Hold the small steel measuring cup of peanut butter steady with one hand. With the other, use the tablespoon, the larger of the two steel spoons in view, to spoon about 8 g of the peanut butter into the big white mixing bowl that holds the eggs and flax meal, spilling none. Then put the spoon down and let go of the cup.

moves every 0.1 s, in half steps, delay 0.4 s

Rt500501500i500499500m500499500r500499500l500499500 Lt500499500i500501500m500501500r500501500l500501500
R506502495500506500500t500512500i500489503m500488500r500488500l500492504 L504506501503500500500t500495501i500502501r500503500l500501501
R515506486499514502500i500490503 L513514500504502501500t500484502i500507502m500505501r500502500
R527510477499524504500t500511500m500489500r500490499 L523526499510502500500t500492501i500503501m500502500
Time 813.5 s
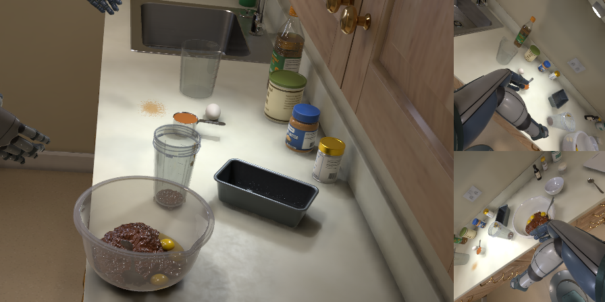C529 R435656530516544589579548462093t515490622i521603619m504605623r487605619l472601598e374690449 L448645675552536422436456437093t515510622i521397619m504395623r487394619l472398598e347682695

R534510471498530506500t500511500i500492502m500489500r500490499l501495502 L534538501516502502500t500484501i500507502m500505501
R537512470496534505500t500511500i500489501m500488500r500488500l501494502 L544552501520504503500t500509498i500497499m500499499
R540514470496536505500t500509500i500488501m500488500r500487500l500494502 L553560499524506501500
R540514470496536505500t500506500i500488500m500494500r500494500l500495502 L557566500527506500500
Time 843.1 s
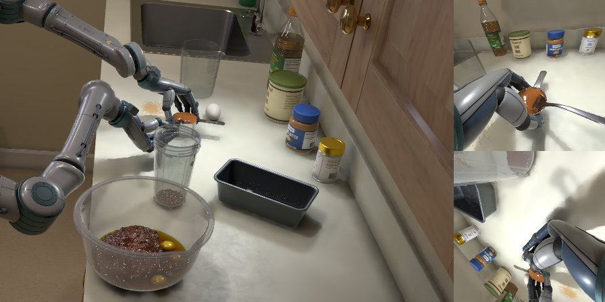C529 R501710636582498557512598485000t514541622i522552620m504551623r488555617l473563607e441705535 L509722672538585465425507434059t516491623i522416623m504417623r487425619l472425607e388662688

R497480478499500502500
R499484482497500500500 Lt499490498
R501488486
R500494493
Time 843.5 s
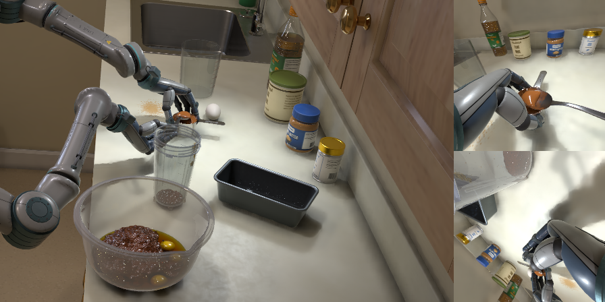C529 R501708631582492556514599494000t514541622i521552620m504551623r488555617l473563607e440710530 L509722672538585465425507434059t516491623i522416623m504417623r487425619l472425607e388662688

R500498497
hold
hold
hold
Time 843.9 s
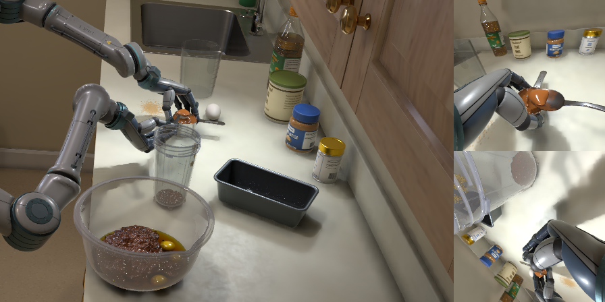C529 R500704628582493557514599493000t514541622i521552620m504551623r488555617l473563607e441708526 L509722672538585465425507434059t516491623i522416623m504417623r487425619l472425607e388662688

hold
hold
hold
hold
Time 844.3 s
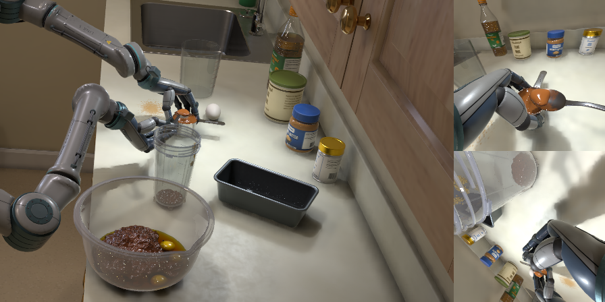C529 R500704627582493557514599493000t514541622i521552620m504551623r488555617l473563607e441708526 L509722672538585465425507434059t516491623i522416623m504417623r487425619l472425607e388662688

hold
hold
hold
Rt503536477i498483492
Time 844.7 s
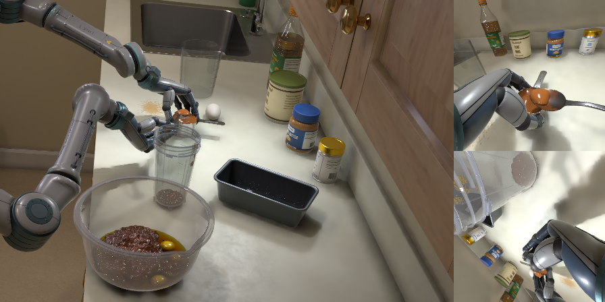C529 R500704628582493556514599493000t514541622i521552620m504551623r488555617l473563607e441708526 L509722672538585465425507434059t516491623i522416623m504417623r487425619l472425607e388662688

hold
hold
hold
hold
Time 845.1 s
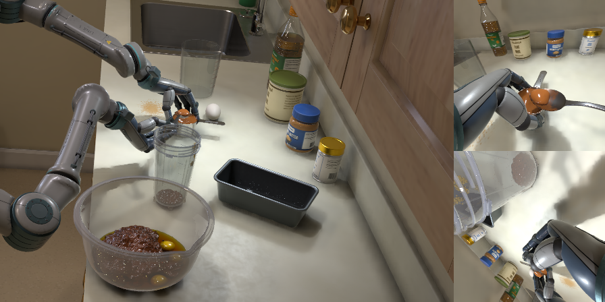C529 R500704628582493556514599493000t514541622i521552620m504551623r488555617l473563607e441708526 L509722672538585465425507434059t516491623i522416623m504417623r487425619l472425607e388662688

hold
hold
hold
hold
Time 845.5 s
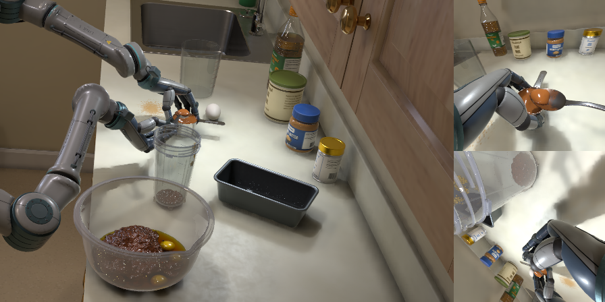C529 R500704628582493556514599493000t514541622i522552620m504551623r488555617l473563607e441708526 L509722672538585465425507434059t516491623i522416623m504417623r487425619l472425607e388662688

hold
hold
hold
hold
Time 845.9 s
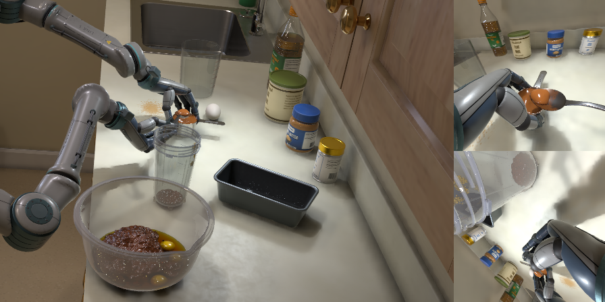C529 R500704628582493556514599493000t514541622i522552620m504551623r488555617l473563607e441708526 L509722672538585465425507434059t516491623i522416623m504417623r487425619l472425607e388662688

hold
hold
Rt504536477m503477484
hold
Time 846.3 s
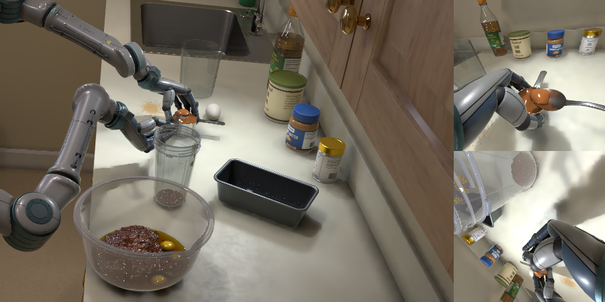C529 R500704628582493556514599493000t514541622i522552620m504551623r488555617l473563607e441708526 L509722672538585465425507434059t516491623i522416623m504417623r487425619l472425607e388662688

hold
hold
hold
hold
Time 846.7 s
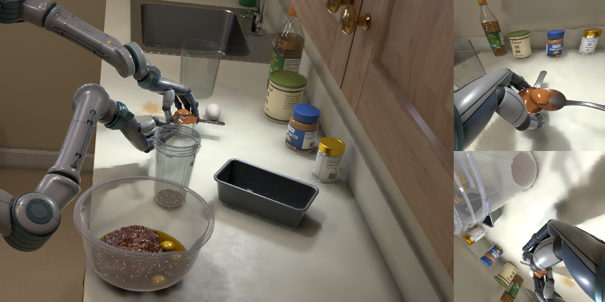C529 R500704628582493556514599493000t514541622i522552620m504551623r488555617l473563607e441708526 L509722672538585465425507434059t516491623i522416623m504417623r487425619l472425607e388662688

hold
hold
hold
hold
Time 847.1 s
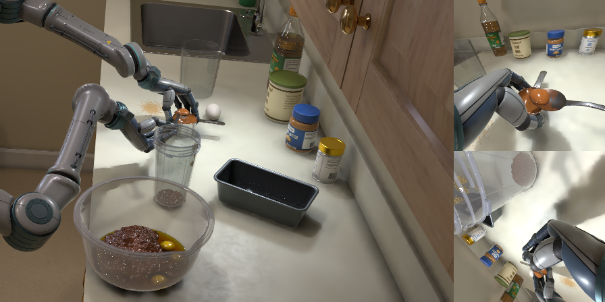C529 R500704628582493556514599493000t515541622i522552620m504551623r488555617l473563607e441708526 L509722672538585465425507434059t516491623i522416623m504417623r487425619l472425607e388662688

hold
hold
hold
hold
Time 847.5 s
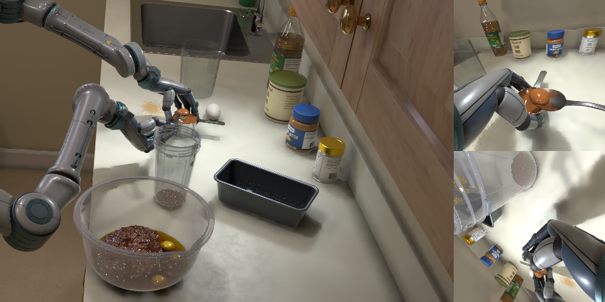C529 R500704628582493556514599493000t515541622i522552620m504551623r488555617l473563607e441708526 L509722672538585465425507434059t516491623i522416623m504417623r487425619l472425607e388662688

hold
hold
hold
hold
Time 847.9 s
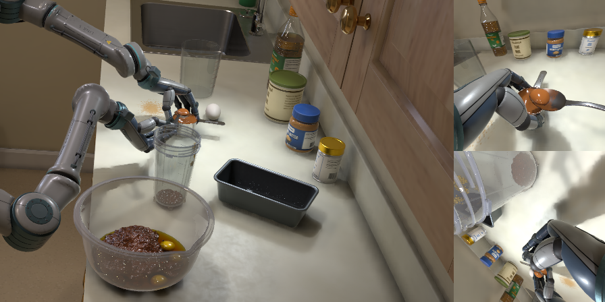C529 R500704628582493556514599493000t515541622i522552620m504551623r488555617l473563607e441708526 L509722672538585465425507434059t516491623i522416623m504417623r487425619l472425607e388662688

hold
hold
hold
hold
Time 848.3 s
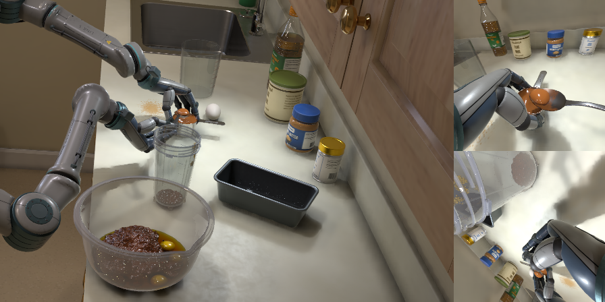C529 R500704628582493556514599493000t515541622i522552620m504551623r488555617l473563607e441708526 L509722672538585465425507434059t516491623i522416623m504417623r487425619l472425607e388662688

hold
hold
hold
hold
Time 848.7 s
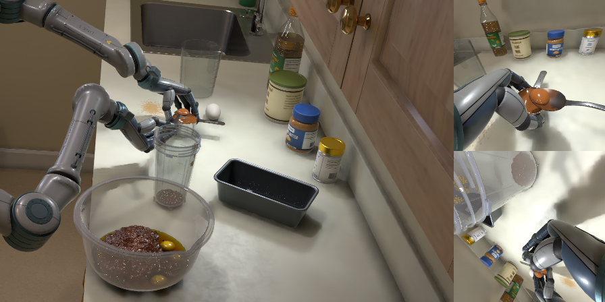C529 R500704628582493556514599493000t515541622i522552620m504551623r488555617l473563607e441708526 L509722672538585465425507434059t516491623i522416623m504417623r487425619l472425607e388662688

hold
hold
hold
hold
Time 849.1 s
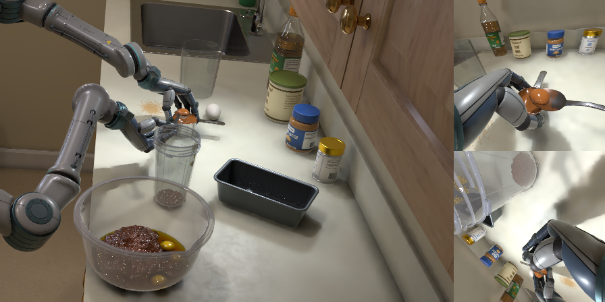C529 R500704628582493556514599493000t515541622i522552620m504551623r488555617l473563607e441708526 L509722672538585465425507434059t516491623i522416623m504417623r487425619l472425607e388662688

hold
hold
Rt505537476
hold
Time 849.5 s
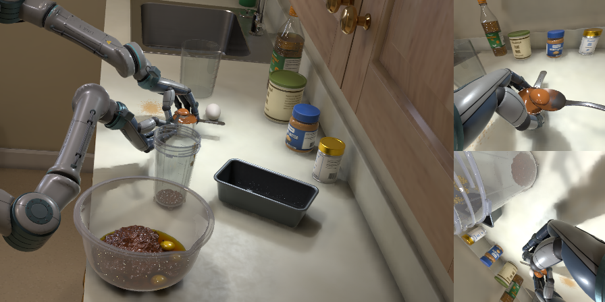C529 R500704628582493556514599493000t515541622i522552620m504551623r488555617l473563607e441708526 L509722672538585465425507434059t516491623i522416623m504417623r487425619l472425607e388662688

hold
hold
hold
hold
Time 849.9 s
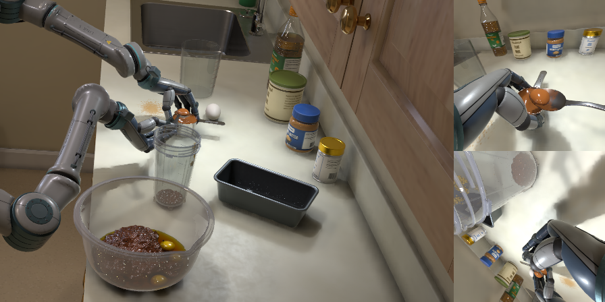C529 R500704628582493556514599493000t515541622i522552620m504551623r488555617l473563607e441708526 L509722672538585465425507434059t516491623i522416623m504417623r487425619l472425607e388662688

hold
hold
hold
hold
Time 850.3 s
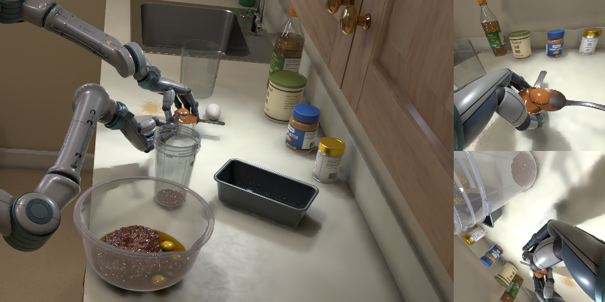C529 R500704628582493556514599493000t515541622i522552620m504550623r488555617l473563607e441708526 L509722672538585465425507434059t516491623i522416623m504417623r487425619l472425607e388662688

hold
hold
hold
hold
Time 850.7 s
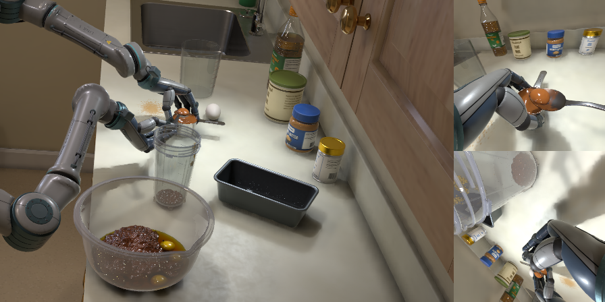C529 R500704628582493556514599493000t515541622i522552620m504550623r488555617l473563607e441708526 L509722672538585465425507434059t516491623i522416623m504417623r487425619l472425607e388662688

hold
hold
hold
hold
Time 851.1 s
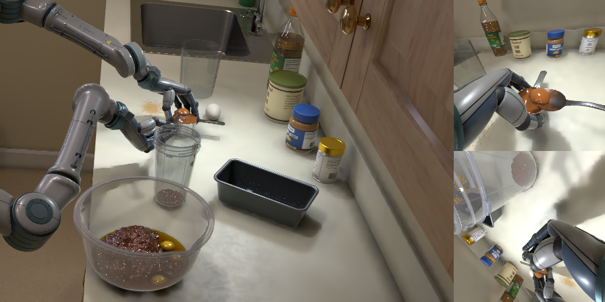C529 R500704628582493556514599493000t515541622i522552620m504550623r488555617l473563607e441708526 L509722672538585465425507434059t516491623i522416623m504417623r487425619l472425607e388662688

hold
hold
hold
hold
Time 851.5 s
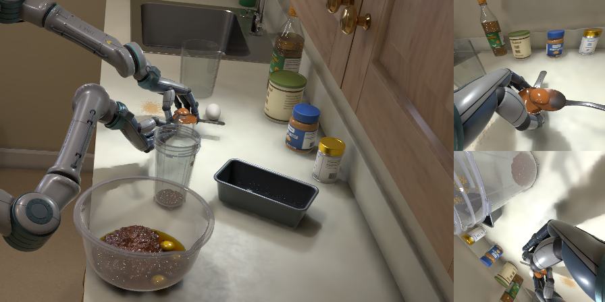C529 R500704628582493556514599493000t515541622i522552620m504550623r488555617l473563607e441708526 L509722672538585465425507434059t516491623i522416623m504417623r487425619l472425607e388662688

hold
hold
hold
hold
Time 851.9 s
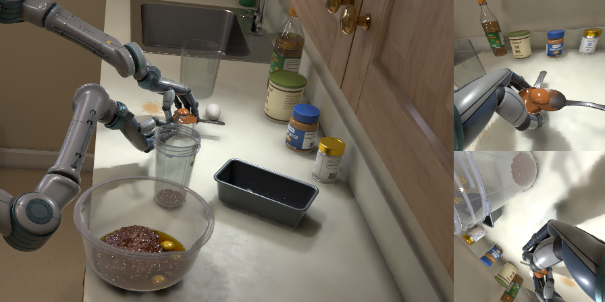C529 R500704628582493556514599493000t515541622i522552620m504550623r488555617l473563607e441708526 L509722672538585465425507434059t516491623i522416623m504417623r487425619l472425607e388662688

hold
hold
hold
hold
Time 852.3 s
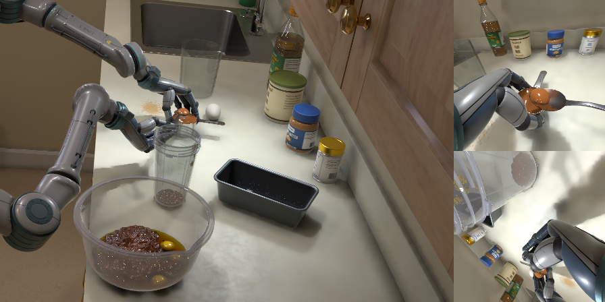C529 R500704628582493556514599493000t515541622i522552620m504550623r488555617l473563607e441708526 L509722672538585465425507434059t516491623i522416623m504417623r487425619l472425607e388662688

hold
hold
hold
hold
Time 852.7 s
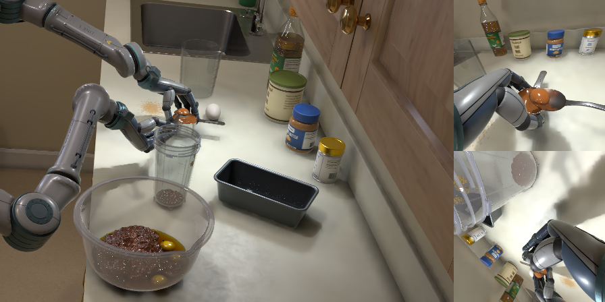C529 R500704628582493556514599493000t515541622i522552620m504550623r488555617l473563607e441708526 L509722672538585465425507434059t516491623i522416623m504417623r487425619l472425607e388662688

hold
hold
hold
hold
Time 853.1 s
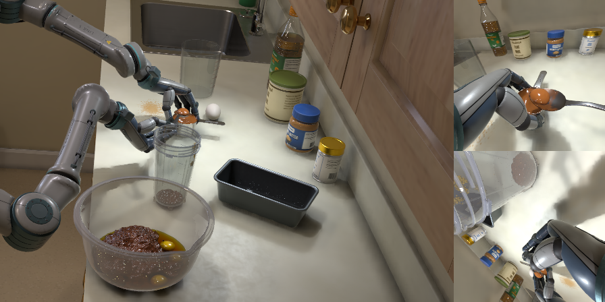C529 R500704628582493556514599493000t515541622i522552620m504550623r488555617l473563607e441708526 L509722672538585465425507434059t516491623i522416623m504417623r487425619l472425607e388662688

hold
hold
hold
hold
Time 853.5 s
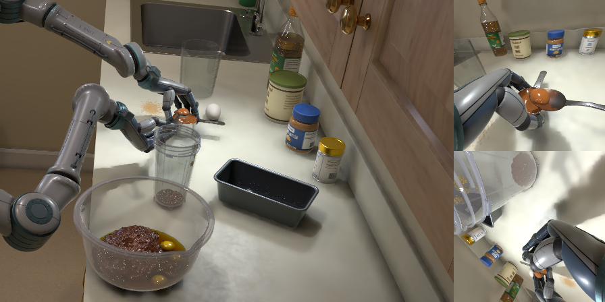C529 R500704628582493556514599493000t515541622i522552620m504550623r488555617l473563607e441708526 L509722672538585465425507434059t516491623i522416623m504417623r487425619l472425607e388662688

hold
hold
hold
hold
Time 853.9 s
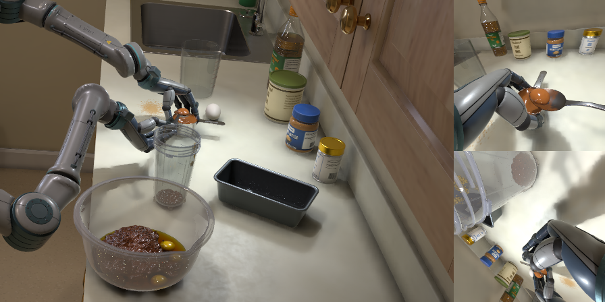C529 R500704628582493556514599493000t515541622i522552620m504550623r488555617l473563607e441708526 L509722672538585465425507434059t516491623i522416623m504417623r487425619l472425607e388662688

hold
hold
hold
hold
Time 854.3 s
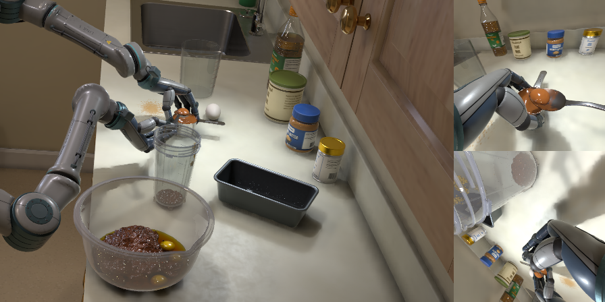C529 R500704628582493556514599493000t515541622i522552620m504550623r488555617l473563607e441708526 L509722672538585465425507434059t516491623i522416623m504417623r487425619l472425607e388662688

hold
hold
hold
hold
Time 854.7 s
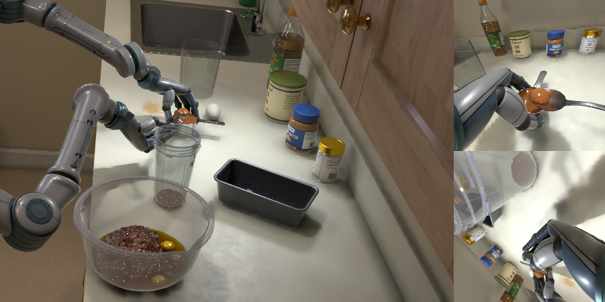C529 R500704628582493556514599493000t515541622i522552620m504550623r488555617l473563607e441708526 L509722672538585465425507434059t516491623i522416623m504417623r487425619l472425607e388662688

hold
hold
hold
hold
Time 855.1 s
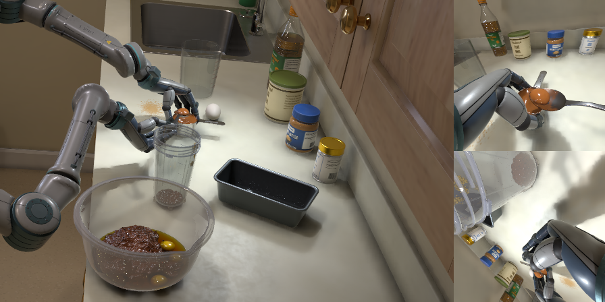C529 R500704628582493556514599493000t515541622i522552620m504550623r488555617l473563607e441708526 L509722672538585465425507434059t516491623i522416623m504417623r487425619l472425607e388662688

hold
hold
hold
hold
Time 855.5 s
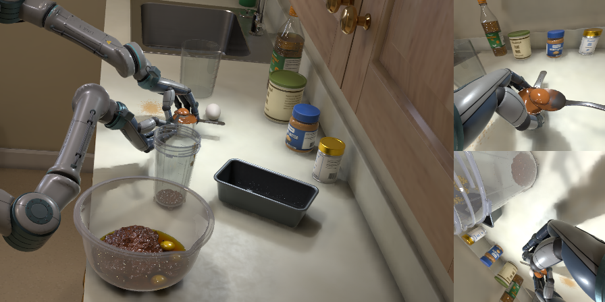C529 R500704628582493556514599493000t515541622i522552620m504550623r488555617l473563607e441708526 L509722672538585465425507434059t516491623i522416623m504417623r487425619l472425607e388662688

hold
hold
hold
hold
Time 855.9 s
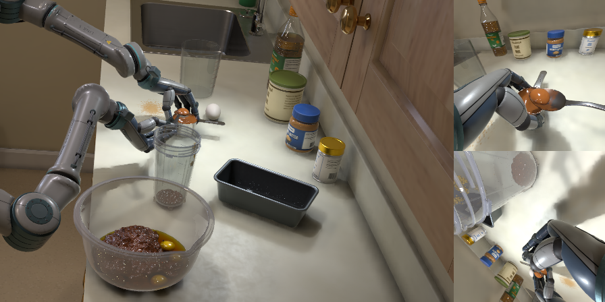C529 R500704628582493556514599493000t515541622i522552620m504550623r488555617l473563607e441708526 L509722672538585465425507434059t516491623i522416623m504417623r487425619l472425607e388662688

hold
hold
hold
hold
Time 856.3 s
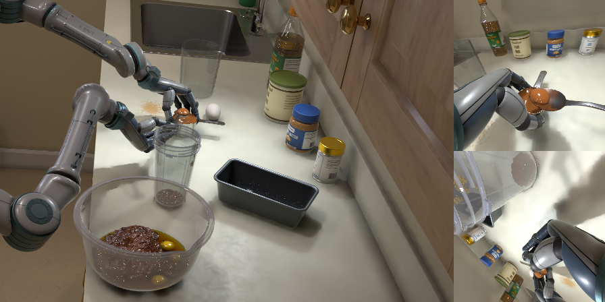C529 R500704628582493556514599493000t515541622i522552620m504550623r488555617l473563607e441708526 L509722672538585465425507434059t516491623i522416623m504417623r487425619l472425607e388662688

hold
hold
hold
hold
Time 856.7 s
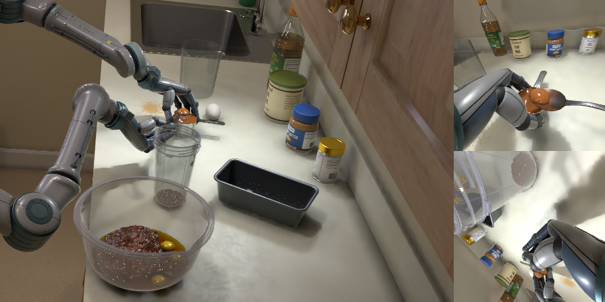C529 R500704628582493556514599493000t515541622i522552620m504550623r488555617l473563607e441708526 L509722672538585465425507434059t516491623i522416623m504417623r487425619l472425607e388662688

R493494490
R482488477
R470480463502500501500
R460474450503500502500
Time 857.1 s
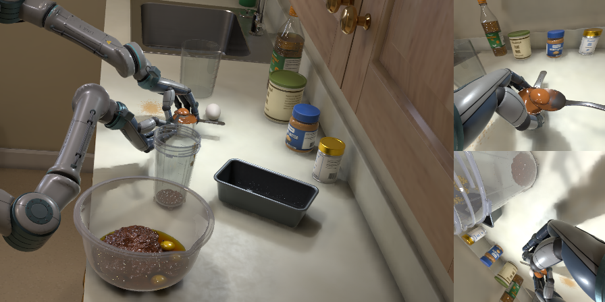C529 R500704628582493556514599493000t515541622i522552620m504550623r488555617l473563607e441708526 L509722672538585465425507434059t516491623i522416623m504417623r487425619l472425607e388662688

R455468444505500504500e500498450
R454468441e497496450
R457468441503500502500
R460464440503500502500
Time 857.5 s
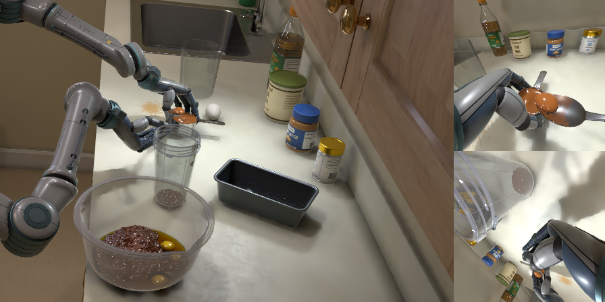C529 R495701622582493557513599493000t515541622i522552620m504550623r488555617l473563607e442708521 L509722672538585465425507434059t516491623i522416623m504417623r487425619l472425607e388662688

R468462436500496503500
R475454429500492503500
R490446420499490502500e481488428
R500442413497486500500e473476415
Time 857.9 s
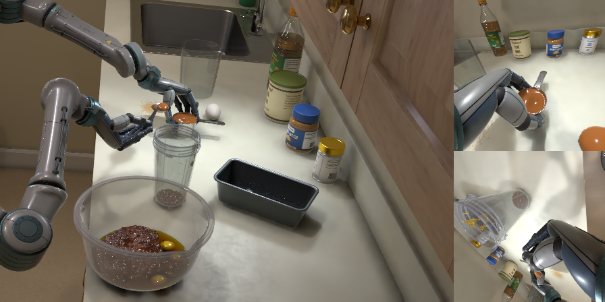C529 R485694609582493557511599496000t515541622i522552620m504550623r488555617l473563607e441706509 L509722672538585465425507434059t516491623i522416623m504417623r487425619l472425607e388662688

R508440409497482500500e463454398
R513440405496482499500t505538475e451440391
R519448400496482499500e434438394
R523456398494480501500e421438402
